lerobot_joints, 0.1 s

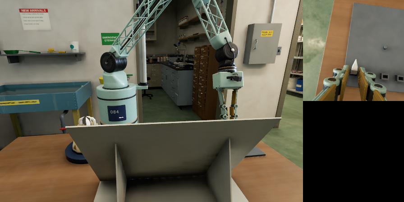R joints -54 42 110 -41 23 93, 555 585 53, 30 -2 -95, -4 -100 1, 23. Torso joints 155. Camera 1265 103 399, -95 12 -29, 13 99 -2
{"j1.pos": -54.4, "j2.pos": 42.4, "j3.pos": 110.2, "j4.pos": -40.6, "j5.pos": 23.0, "j6.pos": 93.3, "grip.pos": 13, "t1.pos": 155.0}

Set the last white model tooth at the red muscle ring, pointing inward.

{"j1.pos": -54.4, "j2.pos": 42.4, "j3.pos": 110.2, "j4.pos": -40.5, "j5.pos": 23.0, "j6.pos": 93.3, "grip.pos": 0, "t1.pos": 155.0}
